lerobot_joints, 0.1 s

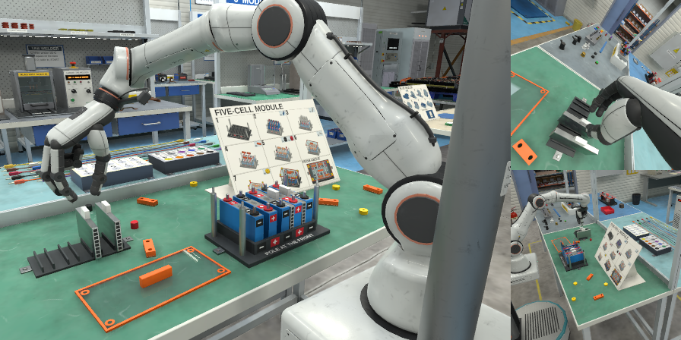R joints -21 38 68 17 78 -107, 644 371 146, 0 1 -100, -4 100 1, 29, tips 21 41 177, 33 91 178, 9 91 178, -14 57 93, -30 55 85. Torso joints 496. Base. Camera -211 521 438, 77 -56 -30, -58 -81 1
{"j1.pos": -21.2, "j2.pos": 37.9, "j3.pos": 68.0, "j4.pos": 16.9, "j5.pos": 78.0, "j6.pos": -107.2, "grip.pos": 21, "thumb_x.pos": 21.3, "thumb_y.pos": 41.1, "thumb_z.pos": 176.9, "index_x.pos": 33.2, "index_y.pos": 91.2, "index_z.pos": 178.2, "middle_x.pos": 8.7, "middle_y.pos": 91.4, "middle_z.pos": 177.9, "ring_x.pos": -13.9, "ring_y.pos": 56.9, "ring_z.pos": 93.5, "little_x.pos": -29.9, "little_y.pos": 55.1, "little_z.pos": 85.0, "t1.pos": 495.7, "forward.pos": 0.0, "left.pos": 0.0, "turn_left.pos": 0.0}

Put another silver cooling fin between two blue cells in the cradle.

{"j1.pos": -21.3, "j2.pos": 38.4, "j3.pos": 69.3, "j4.pos": 17.9, "j5.pos": 76.0, "j6.pos": -107.7, "grip.pos": 21, "thumb_x.pos": 21.2, "thumb_y.pos": 40.5, "thumb_z.pos": 176.5, "index_x.pos": 33.2, "index_y.pos": 91.2, "index_z.pos": 178.1, "middle_x.pos": 8.7, "middle_y.pos": 91.4, "middle_z.pos": 177.9, "ring_x.pos": -14.0, "ring_y.pos": 56.8, "ring_z.pos": 93.5, "little_x.pos": -29.5, "little_y.pos": 55.1, "little_z.pos": 84.9, "t1.pos": 495.7, "forward.pos": 0.0, "left.pos": -0.1, "turn_left.pos": 0.0}
